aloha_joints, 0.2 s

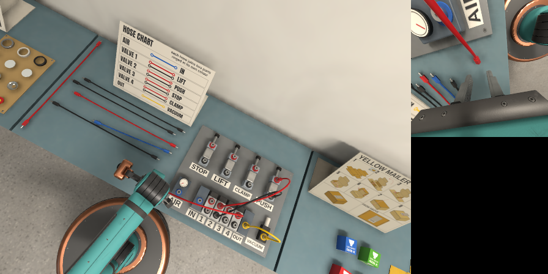R joints -8 -28 128 11 76 -99, 381 85 64, 5 19 -98, -97 -24 -9, 33. Base. Camera 369 -26 961, 33 9 -94, 68 -72 17
[-0.134, -0.482, 2.234, 0.191, 1.319, -1.725, 0.30, 0.000, 0.000, 0.000]

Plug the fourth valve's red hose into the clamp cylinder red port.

[-0.060, -0.461, 2.268, 0.232, 1.297, -1.825, 0.30, 0.000, 0.000, 0.000]
